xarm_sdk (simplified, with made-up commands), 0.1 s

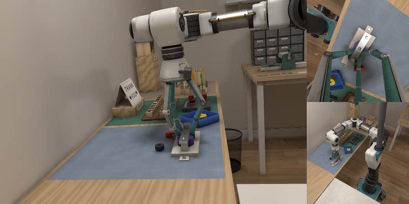R 447 89 43, -4 1 -100, 100 1 -4, 21, tips 0 -21 200, 12 10 198, -10 9 198. Camera 339 812 311, 24 -94 -23, -97 -22 -12
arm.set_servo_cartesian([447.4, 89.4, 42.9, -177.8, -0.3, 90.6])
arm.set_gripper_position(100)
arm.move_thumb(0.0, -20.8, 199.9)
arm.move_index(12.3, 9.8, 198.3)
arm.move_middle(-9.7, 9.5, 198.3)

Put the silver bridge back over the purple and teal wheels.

arm.set_servo_cartesian([447.4, 89.6, 42.1, -177.8, -0.3, 90.6])
arm.set_gripper_position(29)
arm.move_thumb(0.0, -16.3, 198.9)
arm.move_index(10.8, 7.7, 197.8)
arm.move_middle(-8.2, 6.0, 197.8)
